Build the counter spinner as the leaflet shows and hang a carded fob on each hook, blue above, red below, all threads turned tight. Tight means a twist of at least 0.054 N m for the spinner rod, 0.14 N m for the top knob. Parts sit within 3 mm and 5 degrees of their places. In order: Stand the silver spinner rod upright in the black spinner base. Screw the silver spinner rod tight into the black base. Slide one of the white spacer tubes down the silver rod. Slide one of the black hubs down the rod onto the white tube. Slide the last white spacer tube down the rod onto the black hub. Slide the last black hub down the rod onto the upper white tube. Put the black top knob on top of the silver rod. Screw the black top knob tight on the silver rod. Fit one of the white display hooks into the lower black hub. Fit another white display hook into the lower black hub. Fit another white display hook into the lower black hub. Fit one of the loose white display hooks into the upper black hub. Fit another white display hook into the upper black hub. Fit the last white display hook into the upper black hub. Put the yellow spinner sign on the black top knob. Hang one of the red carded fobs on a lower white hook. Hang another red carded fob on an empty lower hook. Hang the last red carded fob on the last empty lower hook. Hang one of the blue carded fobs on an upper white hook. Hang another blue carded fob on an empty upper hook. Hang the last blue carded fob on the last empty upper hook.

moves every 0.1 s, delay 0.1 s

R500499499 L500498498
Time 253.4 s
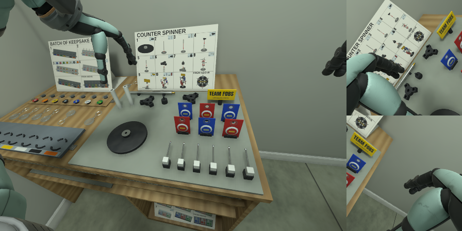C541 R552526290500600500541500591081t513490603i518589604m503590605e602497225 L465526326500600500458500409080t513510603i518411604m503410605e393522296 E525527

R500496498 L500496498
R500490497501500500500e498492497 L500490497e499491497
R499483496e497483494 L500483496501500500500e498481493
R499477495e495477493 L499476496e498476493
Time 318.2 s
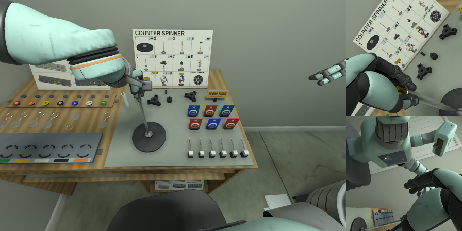C552 R587548319440580503440457433081t513490603i518589604m503590605e626523264 L475570325499600500475500403004t513470605i520454605m505452605e404499276 E490548

L499499499500513499500
hold
hold
Lt498492497i499502499m500503498
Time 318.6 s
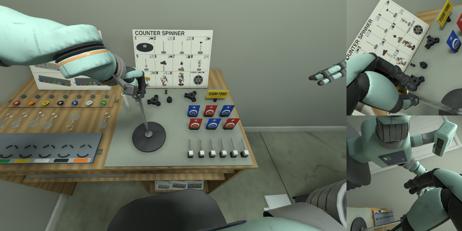C552 R587548319440580503440457433081t513490603i518589604m503590605e625523264 L475570325500600500464500407005t513470605i520453605m506452605e401500275 E490548

Lt499497499i500501499m500501499
Lt500501500i500499500m500499500
Lt500501500i500499500m500499500
Lt500502500i500498500m500498500
Lt500502500i500497500m500497500
Lt500505499i500494500m500494500
Lt500507499i500492500m500493500
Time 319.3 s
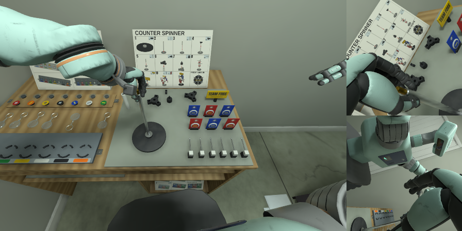C552 R587548319440580503440457433081t513490603i518589604m503590605e626523263 L475570325500600500464500407012t513474605i520449605m506448605e401500275 E490548

Lt500505499i500494500
hold
hold
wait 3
L499497499
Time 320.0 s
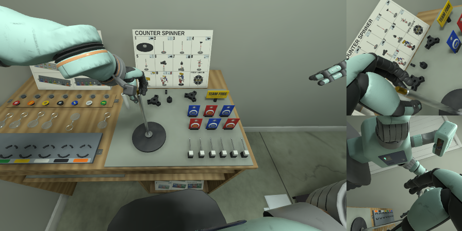C552 R587548319440580503440457433081t513490603i518589604m503590605e626523263 L475570325500600500464500407022t513478604i520444605m506443605e401500275 E490548

L499488499
L499479498
L499476498
L499478499
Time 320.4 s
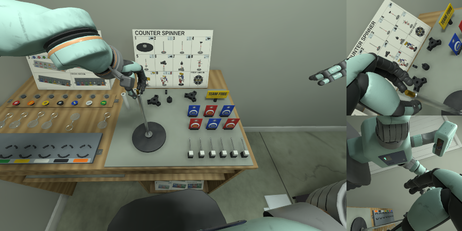C552 R587548319440580503440457433081t513490603i518589604m503590605e626523263 L475563325500600501464500407022t513478604i520444605m506443605e401497272 E490548

L499487499
L499495499
hold
hold
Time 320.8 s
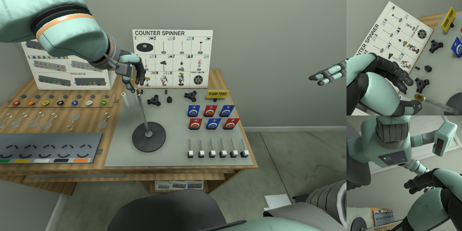C552 R587548319440580503440457433081t513490603i518589604m503590605e626523263 L475560325500600500464500407022t513478604i520444605m506443605e401496271 E490548

hold
L499499497499500499500
L500500494497499498500e501498499
L502502490494498497500e502498500
L503503486491498496500e500501501
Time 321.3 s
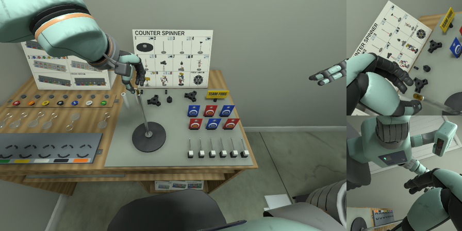C552 R587548319440580503440457433081t513490603i518589604m503590605e626523263 L475561323502600497465498406022t513478604i520444605m506443605e401496271 E490548

L505503482488497494500e499502501
L507504477484496492500e498502500
L509502473481496490500t500500501m500502500e498502500
L511499470479495488500e497503500
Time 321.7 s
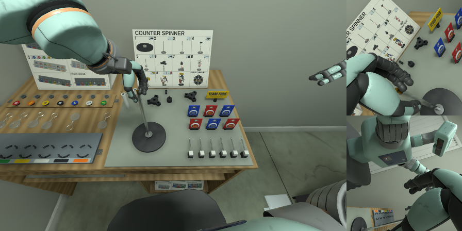C552 R587548319440580503440457433081t513490603i518589604m503590605e626523263 L478563314512597477469482407023t513478604i520443605m506443605e400496270 E490548

L514496467476494487500e497503501
L517492465474493485500e497503501
L519485465472492483500e496504500
L520479465470491482500e495505500
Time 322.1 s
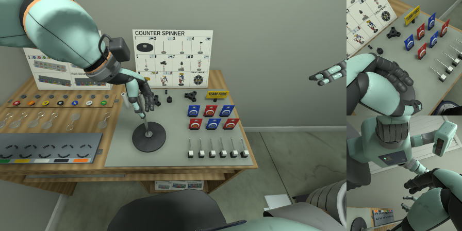C552 R587549319440580503440457433081t513490603i518589604m503590605e626523264 L486560299534578447472455415022t513479605i520443605m506443605e399497270 E490548

L521472468468491481500e495505500
L522465472467490480500e496505501
L521459478466488479500e495505500
L519454484465487478500e494506500
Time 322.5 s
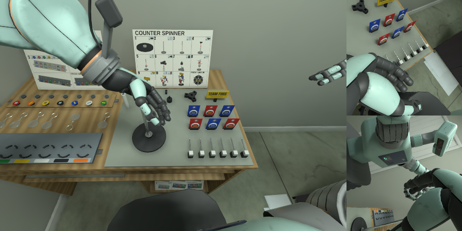C552 R587548319440580503440457433081t513490603i518589604m503590605e626523263 L497546286560533427466428439022t513478605i520443605m506443605e397498269 E490548

L516451492465487477500e494506500
L512449501465486478500e495506500
L508449509464485479500e495506500
L504451516464485479500e494506500
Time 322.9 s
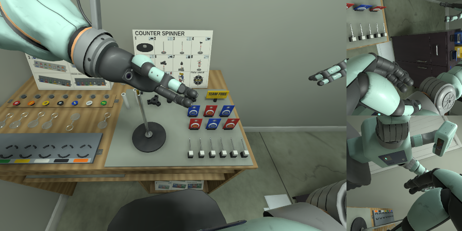C552 R587549319440580503440457433081t513490603i518589604m503590605e626523264 L504523285576475440451418472022t513478605i520443605m506443605e394500269 E490548

L499455523465485480500e495506500
L495461528465485481500e495506500
L491467531465485482500e495507500
L488474533467486483500e495505499
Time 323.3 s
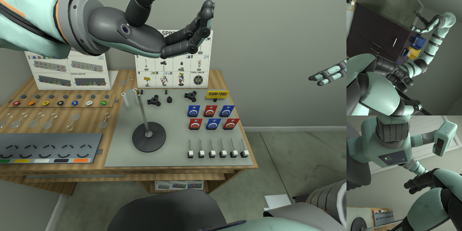C552 R587549319440580503440457433081t513490603i518589604m503590605e626523264 L504503297572432483431427501022t513478605i520443605m506443605e392502268 E490548

L486480534468487485500e496504499
L484486533469487487500
L484492530471488488500
L484497527474490489500
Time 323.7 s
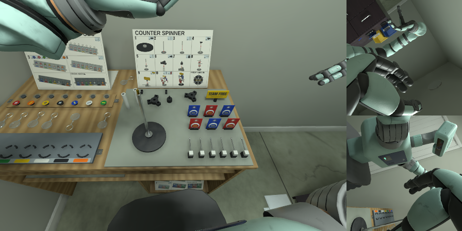C552 R587548319440580503440457433081t513490603i518589604m503590605e626523263 L498495314555422531416448517022t513478605i520443605m506443605e390503267 E490548

L485500524476491490500e497503500
L486503521478492491500e497503500
L488504516481494493500e498502499
L490504512485495494500e499501499
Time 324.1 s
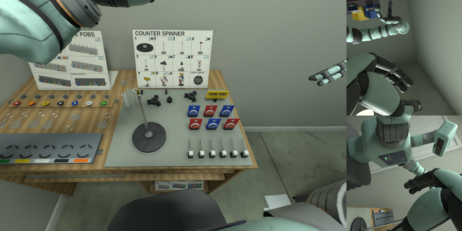C552 R587549319440580503440457433081t513490603i518589604m503590605e626523264 L491497326539433563408467521022t513478605i520443605m506443605e389504267 E490548

L492503509488496495500e499500499
L493503506491497497500e499501500
L495502503494498498500
hold
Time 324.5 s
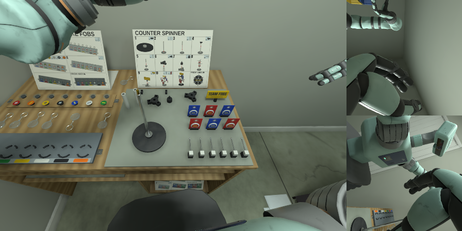C552 R587549319440580503440457433081t513490603i518589604m503590605e626523263 L488499331531442575405476521022t513478605i520443605m506443605e389505266 E490548

L499499499
hold
hold
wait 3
L499498497
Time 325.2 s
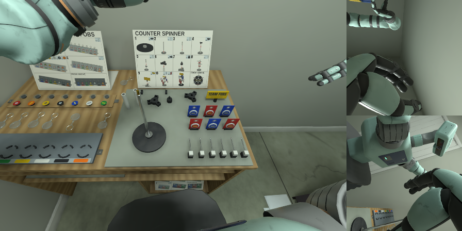C552 R587549319440580503440457433081t513490603i518589604m503590605e626523264 L488500331531443576405477521022t513478605i520443605m506443605e389505266 E490548

hold
hold
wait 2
L500499498498501499500
L501501498495503499500
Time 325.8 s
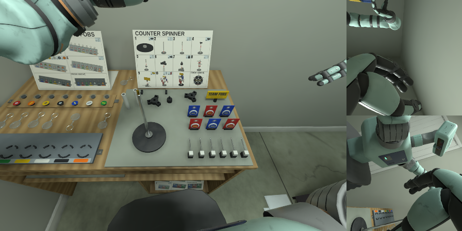C552 R587549319440580503440457433081t513490603i518589604m503590605e626523264 L488500331531443577405477521022t513478605i520443605m506443605e389504266 E490548

L502503497492505498500
L503505496489506497500
L504506495485508497500
L504508495482509496500
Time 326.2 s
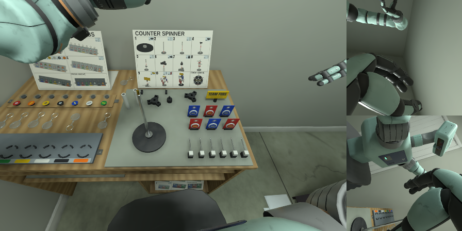C552 R587549319440580503440457433081t513490603i518589604m503590605e626523264 L490502330535454581406484532022t513478605i520443605m506443605e388506267 E490548

L504510494479509495500e498506502
L504512493475510496500e498505501
L504513492472510496500e498507502
L503514492469508495500e496510503
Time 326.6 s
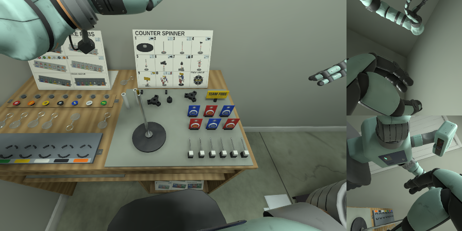C552 R587549319440580503440457433081t513490603i518589604m503590605e626523263 L492508328545481587412504547022t513478605i520443605m506443605e387509267 E490548

L501515491466507495500e496511503
L499515490464506496500e495511502
L497516490462504496500
L495516490460501496500e495513503
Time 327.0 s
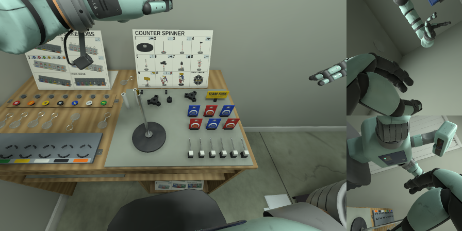C552 R587549319440580503440457433081t513490603i518589604m503590605e626523263 L493517325553523581417534544022t513478605i520443605m506443605e384513267 E490548

L493515491459498496500e495512502
L491514492458495495500e495513502
L489513492458492495500e495513501
L487511494459489495500e495513501
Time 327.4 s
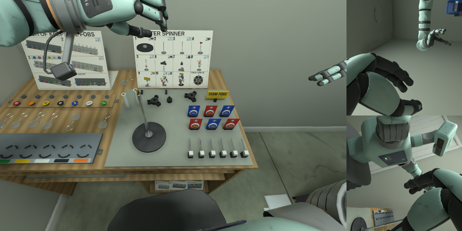C552 R587549319440580503440457433081t513490603i518589604m503590605e626523264 L490526321553564556419558510022t513478605i520443605m506443605e382518267 E490548

L485509496460486494500e495512500
L484507498462483494500e495512500
L483506499464481493500e496510499
L483504501466480492500e495510498
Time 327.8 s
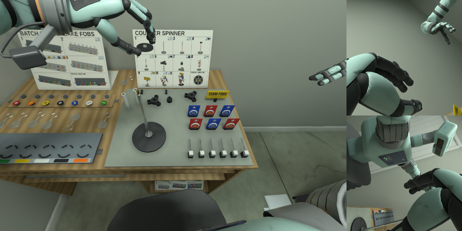C552 R587549319440580503440457433081t513490603i518589604m503590605e626522263 L483530319550583523428555457022t513478605i520443605m506443605e380523267 E490548

L482503502469479492500e496509498
L482502504472478492500e497509499
L482501505475478492500e497509499
L483501505478478492500e498507499
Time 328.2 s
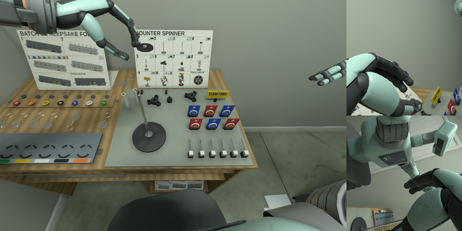C552 R587549319440580503440457433081t513490603i518589604m503590605e626523264 L476532320557582501455533417022t513478605i520443605m506443605e378527266 E490548

L484500506481479493500e498505499
L485499505484482493500e499504499
L487499504487484493500e499504499
L488499504490486494500e498505499
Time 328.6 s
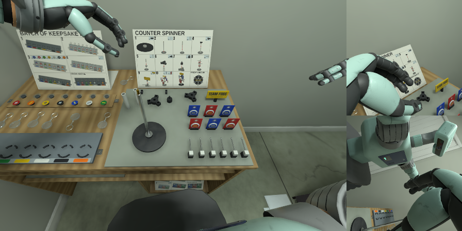C552 R587548318440580503440457433081t513490603i518589604m503590605e626523263 L469532323566575498485511402022t513478605i520443605m506443605e377528264 E490548

L490498503492489496500e499503500
L493500501495492497500e500502500
L496500500497495498500e500503501
Le501500501
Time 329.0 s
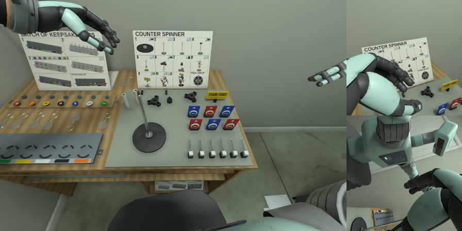C552 R587549319440580503440457433081t513490603i518589604m503590605e626523264 L466533325571571501500500400022t513478605i520443605m506443605e376530264 E490548

hold
hold
hold
Le501508506
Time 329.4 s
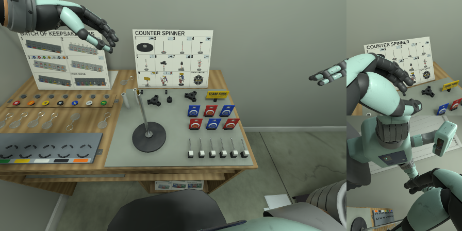C552 R587549319440580503440457433081t513490603i518589604m503590605e626523263 L466532325571570501501500400022t513478605i520443605m506443605e376530264 E490548

Le504524514
L500499499e508535521
Le513538524
Le517538524
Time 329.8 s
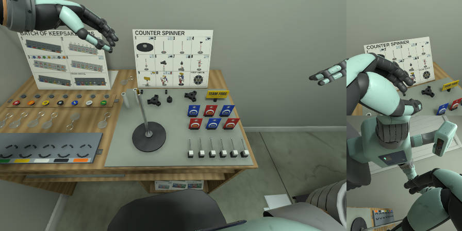C552 R587548319440580503440457433081t513490603i518589604m503590605e626523264 L466532325571570501501500400022t513478605i520443605m506443605e379542272 E490548

Le522538525
L500499498e527537525
Le525529520
hold
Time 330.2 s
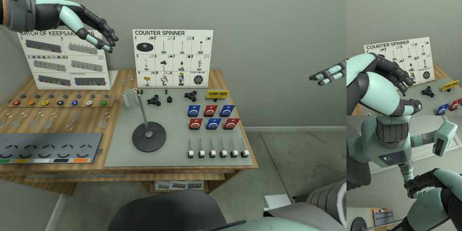C552 R587548319440580503440457433081t513490603i518589604m503590605e626522263 L466532325571570501501500400022t513478605i520443605m506443605e389557281 E490548

hold
hold
L499512498
L499526498e503527495
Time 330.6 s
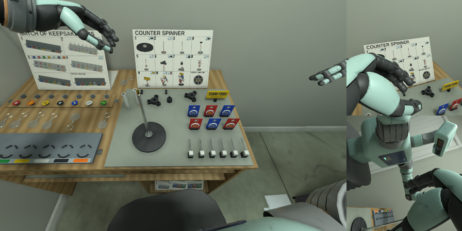C552 R587548319440580503440457433081t513490603i518589604m503590605e626523263 L466533325571570501501500400022t513478605i520443605m506443605e390560281 E490548

L499535498500501501500e504536492
L499541499e504539488
L499543499e505541484
L500542498e508541482
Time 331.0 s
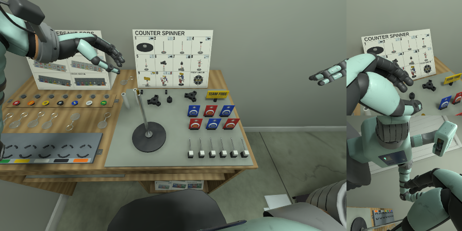C552 R587548319440580503440457433081t513490603i518589604m503590605e626523263 L466550325571571500501500400022t513478605i520443605m506443605e391577276 E490548

L503537497e510536484
L505532498
L509523499
L512515499
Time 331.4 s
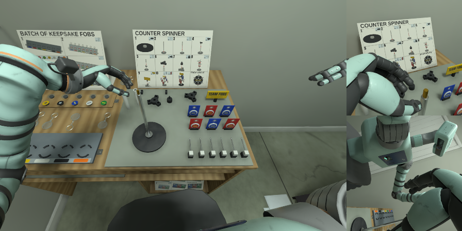C552 R587549319440580503440457433081t513490603i518589604m503590605e626523264 L468566325571571500501500400022t513478605i520443605m506443605e396590270 E490548

L512512499
L510510499
L505505498
L501501498
